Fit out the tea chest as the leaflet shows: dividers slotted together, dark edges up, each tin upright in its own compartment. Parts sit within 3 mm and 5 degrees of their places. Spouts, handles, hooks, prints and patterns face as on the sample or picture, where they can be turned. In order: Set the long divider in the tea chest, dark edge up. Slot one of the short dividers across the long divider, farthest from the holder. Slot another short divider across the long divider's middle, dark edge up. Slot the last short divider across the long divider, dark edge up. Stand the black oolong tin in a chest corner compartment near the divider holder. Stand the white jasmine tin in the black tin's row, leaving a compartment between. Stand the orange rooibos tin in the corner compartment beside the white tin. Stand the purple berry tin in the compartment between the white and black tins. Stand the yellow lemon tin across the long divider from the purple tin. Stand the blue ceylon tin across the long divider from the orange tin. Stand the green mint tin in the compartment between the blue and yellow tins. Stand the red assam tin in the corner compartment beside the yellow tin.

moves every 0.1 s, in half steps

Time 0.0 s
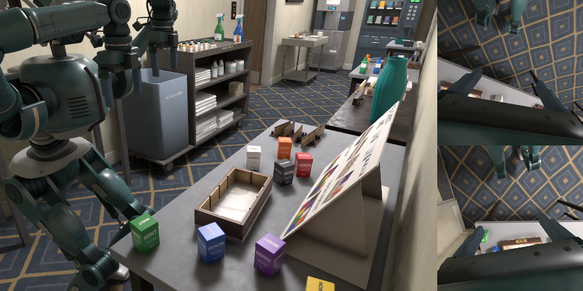C526 R437561440500600500536500593110e390519385 L455555501500600500535500594110e445513574

hold
R500494500 L500496500
R500482500e500482500 L500482500e500482500
R500466500e500464500 L500466500e500464500
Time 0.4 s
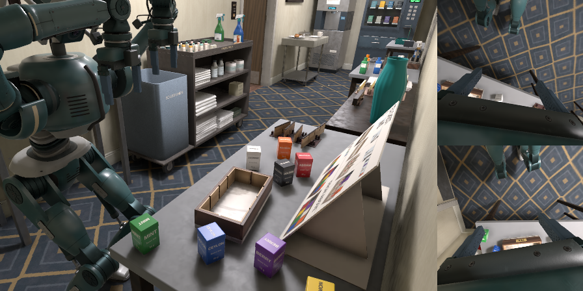C526 R437558440500600500536500593110e390518385 L455553501500600500535500594110e445512574

R500454500e500456500 L500454500e500454500
R500448500e501454502 L500446500e499456498
R500450500e501456502 L500450500e499456498
R500456500e500458500 L500458500e500458500
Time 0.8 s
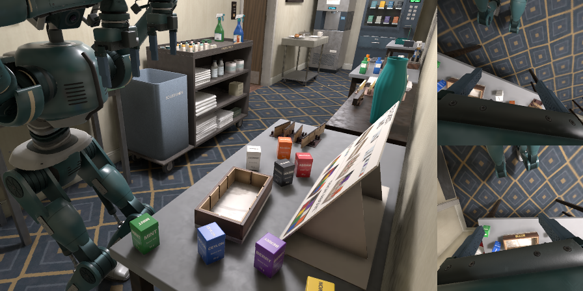C526 R437547440500600500536500593110e390508385 L455542501500600500535500594110e445502574

R500460500e500458500 L500460500e500458500
R500460500e500458500 L500460500e500458500
R500466500e499460498 L500466500e501460502
R500480500e501470497 L500480500e503470501
